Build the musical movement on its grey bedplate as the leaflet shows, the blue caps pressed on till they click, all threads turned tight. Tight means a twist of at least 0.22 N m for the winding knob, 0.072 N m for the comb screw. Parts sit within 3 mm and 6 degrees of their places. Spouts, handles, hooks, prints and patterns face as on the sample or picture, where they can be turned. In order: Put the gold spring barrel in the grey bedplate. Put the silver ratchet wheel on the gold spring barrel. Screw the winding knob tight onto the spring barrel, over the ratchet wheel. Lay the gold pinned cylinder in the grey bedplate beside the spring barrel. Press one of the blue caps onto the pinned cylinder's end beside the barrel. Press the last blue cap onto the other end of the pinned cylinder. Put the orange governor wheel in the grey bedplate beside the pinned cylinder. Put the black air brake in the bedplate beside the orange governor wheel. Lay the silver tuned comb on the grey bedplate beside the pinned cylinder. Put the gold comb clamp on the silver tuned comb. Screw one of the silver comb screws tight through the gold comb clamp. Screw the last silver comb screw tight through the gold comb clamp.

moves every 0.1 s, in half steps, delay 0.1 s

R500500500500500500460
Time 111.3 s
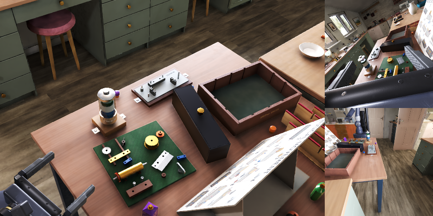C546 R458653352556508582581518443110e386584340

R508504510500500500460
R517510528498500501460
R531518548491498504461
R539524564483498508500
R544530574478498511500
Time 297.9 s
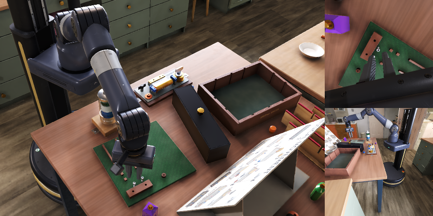C546 R489709383501600500401501517018e454627458

R498508499
R500502500
hold
hold
hold
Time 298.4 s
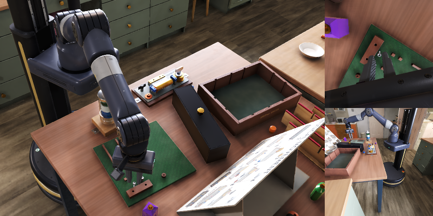C546 R489712383501600499401501517018e454629457

hold
hold
R497498503
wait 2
R499496502
hold
R499498502
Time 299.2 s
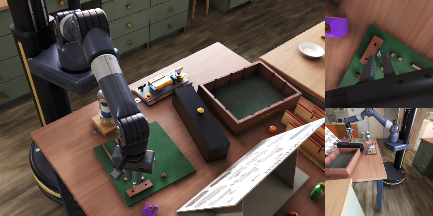C546 R489711383501600499401501517018e454628457

R499506502
R499512502
R499514502
R499514502
R499512502
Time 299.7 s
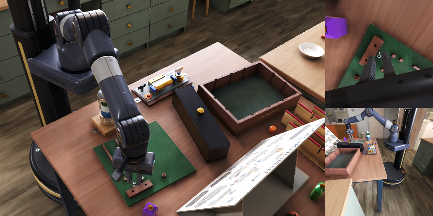C546 R489714383501600499401501517018e454629456

R498510501
hold
hold
R499498502499500502483
hold
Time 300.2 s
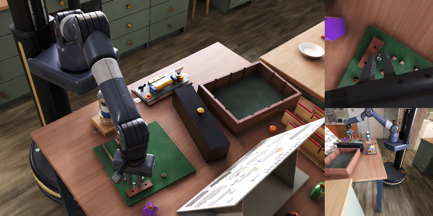C546 R489716383501600499401501517018e454630456

hold
hold
hold
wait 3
R499474502
R502452507501498498500
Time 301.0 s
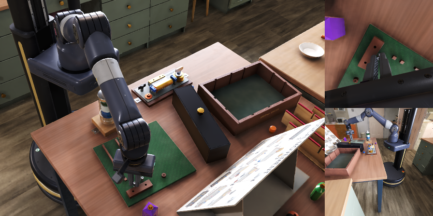C546 R489716383500600499401500517008e455630456

R513440528497494497500
R527442553493488494500
R536448572489482489500
R537464578484478483500
R533474577480474482500
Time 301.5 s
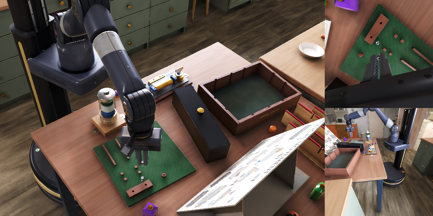C546 R496702395507599492400508505008e454616467

R533478577478474484500
R532482581478474484500
R531486585477474485500
R527488590478474488500
R526488596480474490500
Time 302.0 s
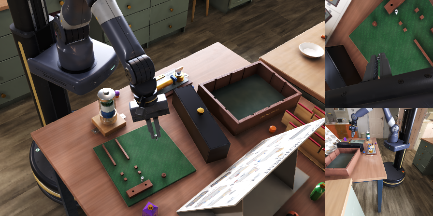C546 R505697417525593475405520478008e449598487

R524490604480472497500
R521494605485470502500
R516498608490470508500
R511500606494472513500
R508502610502472517500
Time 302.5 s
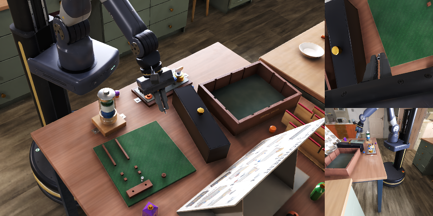C546 R512695445532590469414514450008e445589505

R502504606506472522500
R498506601510474525500
R496508598514474525500
R493510594516474525500
R491510593516474525500
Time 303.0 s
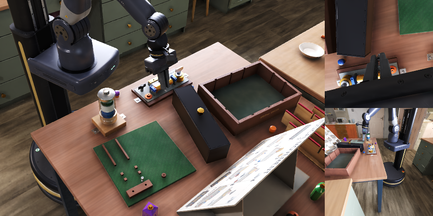C546 R512697474519597483428501430008e444587515

R489514594518476524500
R487518594517476521500
R485522587514480516500
R485526577510486509500
R488526551505492503500
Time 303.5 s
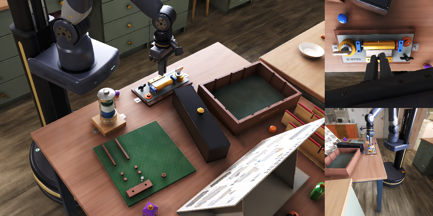C546 R509702499502600498444499417008e448587519

R492524529
R494518513502500501500
R498508506
R499502502
hold
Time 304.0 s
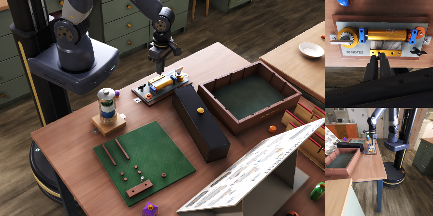C546 R508707505501600500446500416008e450588520

hold
hold
R499500498
R499500496
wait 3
R498502499
R498504499
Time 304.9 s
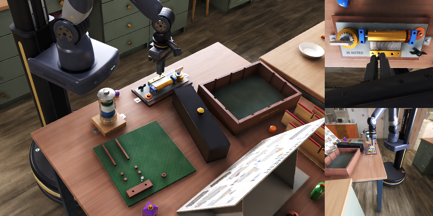C546 R508707505501600500446500416008e450588520

R498506499
R498506499
R498504499
R498506499
R498508499
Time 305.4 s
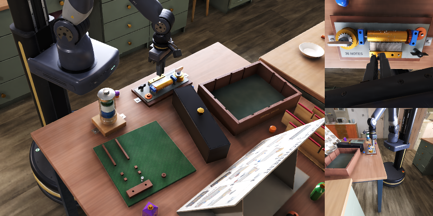C546 R508709505501600500446500416008e451588520

R498512499
R498512499
R498512499
hold
hold
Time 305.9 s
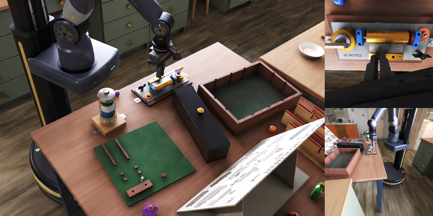C546 R508711505501600500446500416008e454589519

R499502498500546500500
R499502498500590500500
R499502498500608500500
R499502498500610500500
R499502498500610500500
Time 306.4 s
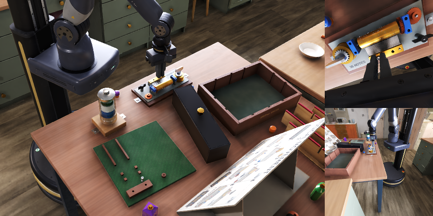C546 R508712505501600500411501454008e454589519

R499502498500612500500
R499502498500610500500
R499502498500610500500
R499502498500608500500
R499502498500608500500
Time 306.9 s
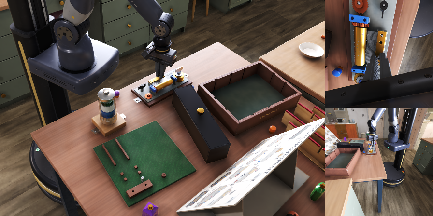C546 R508712505501600500410501544008e454589519

R499502498500610500500
R499502498500610500500
R499502498500610500500
R499502498500610500500
R499502498500610500500
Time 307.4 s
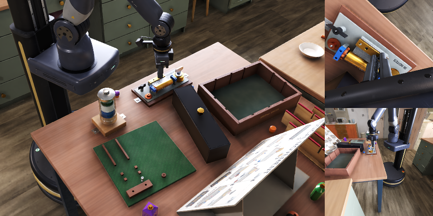C546 R508712505501600500491500600008e454589519

R499502498500610500500
R499502498500608500500
R499502498500610500500
R499502498500612500500
R499502498501610498500
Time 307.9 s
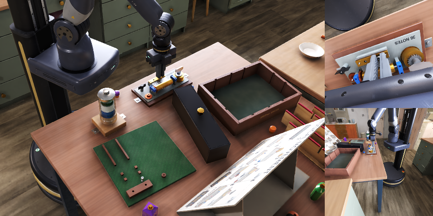C546 R508712505501600500586499551008e454589519

R499502498501612498500
R499502498500610500500
R499502498500608500500
R499502498500608500500
R499502498500610500500
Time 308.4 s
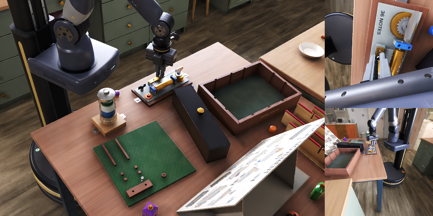C546 R508712505501600500588499453008e454589519

R499502498500612500500
R499502498500612500500
R499502498500602500500
R499502498500570500500
R499500498500534500510
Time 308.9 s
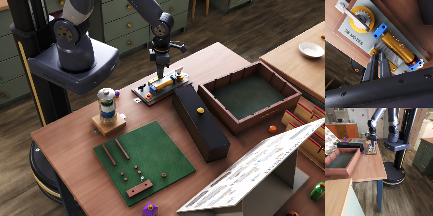C546 R508712505502600500515500401008e454589519

R499500498500512500505
hold
hold
hold
hold
